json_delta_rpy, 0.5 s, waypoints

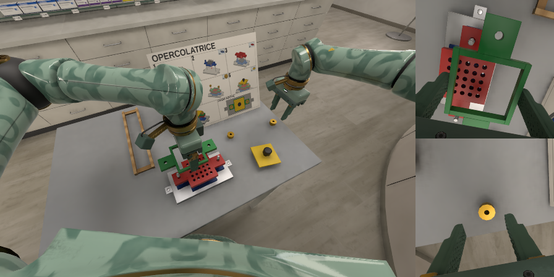R 592 -236 79, -1 0 -100, 86 51 0, 52. L 351 81 128, 0 1 -100, 86 50 1, 87. Base. Camera 141 6 498, 58 5 -81, 8 -100 0

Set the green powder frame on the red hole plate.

{"right": {"position": {"x": 0.0, "y": 0.2, "z": -0.1}}, "left": {"position": {"x": -16.1, "y": -31.1, "z": -14.5}, "rotation": {"roll": -0.4, "pitch": 0.1, "yaw": -0.1}, "grip": 0.69}, "base": {"forward": 0.0, "left": -0.1, "turn_left": 0.0}}
